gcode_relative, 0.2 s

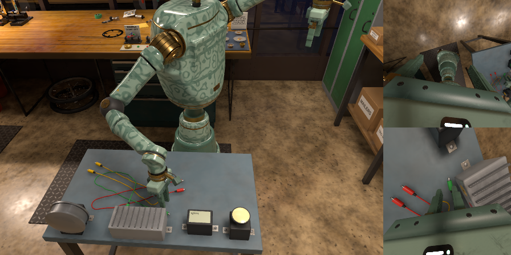R 271 -599 56, 18 -12 -98, 22 -96 16, 23. L 511 133 478, 0 0 -100, 0 -100 0, 110. Base. Camera 723 -1021 937, -45 61 -65, 83 56 -4

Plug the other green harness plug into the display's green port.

T1 G91 G1 X0.6 Y-6.9 Z-15.5
